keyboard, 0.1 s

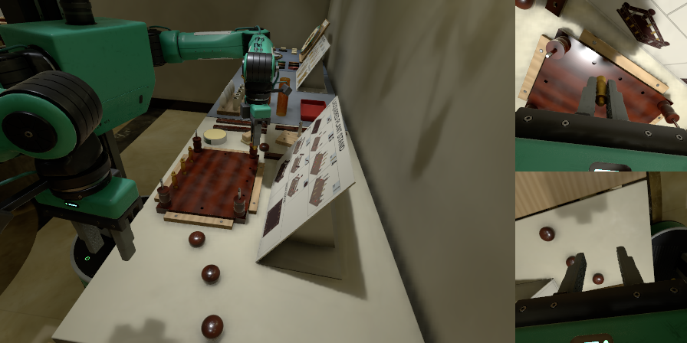R -199 325 246, 0 100 0, -98 0 21, 43. L 13 379 692, 0 100 0, 27 0 -96, 14. Base. Camera 514, 3 58 81, 100 -5 0

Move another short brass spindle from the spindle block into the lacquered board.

L> a8 f6 s21 x14
